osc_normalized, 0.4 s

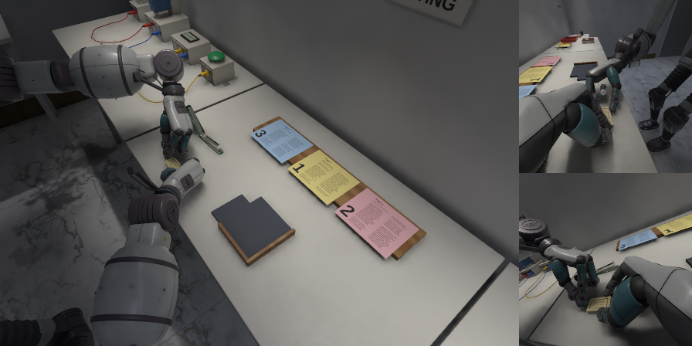R 542 199 801, 5 84 -55, 100 -7 -1, 14, tips 21 35 153, 23 82 154, 9 55 81. L 550 265 807, -47 -2 -88, -11 99 4, 0, tips 20 -47 153, 26 -63 155, 8 -54 90. Base. Camera 366 -424 1453, 41 53 -75, 79 -61 0

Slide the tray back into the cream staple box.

[0.000, 0.000, 0.000, 0.000, 0.000, 0.000, 0.81, -0.001, -0.030, 0.007, -0.001, 0.027, 0.008, 0.000, 0.000, 0.000, -0.001, 0.040, 0.035, 0.000, 0.000, 0.000, 1.00, -0.001, -0.008, 0.001, 0.001, 0.007, -0.006, 0.001, 0.000, -0.014, 0.000, 0.000, 0.000]
